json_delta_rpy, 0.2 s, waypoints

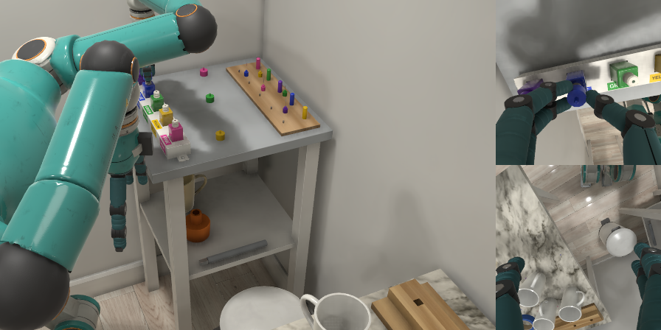R 331 -184 241, 0 0 -100, 0 100 0, 126, tips 0 -75 146, 12 74 147, -12 74 147. L 256 498 96, 0 0 -100, 16 -99 0, 14, tips 0 16 145, 12 -15 146, -12 -15 146. Base. Camera 504 -875 847, 1 80 -60, 100 0 2

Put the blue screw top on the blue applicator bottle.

{"left": {"position": {"x": -0.2, "y": 0.6, "z": -2.4}, "rotation": {"roll": 0.0, "pitch": 0.0, "yaw": 0.5}, "grip": 0.00, "thumb": {"thumb_x": 0.0, "thumb_y": -7.9, "thumb_z": -2.7}, "index": {"index_x": 0.0, "index_y": 5.4, "index_z": -1.9}, "middle": {"middle_x": 0.0, "middle_y": 6.2, "middle_z": -2.0}}, "base": {"forward": -0.1, "left": 0.0, "turn_left": 0.0}}
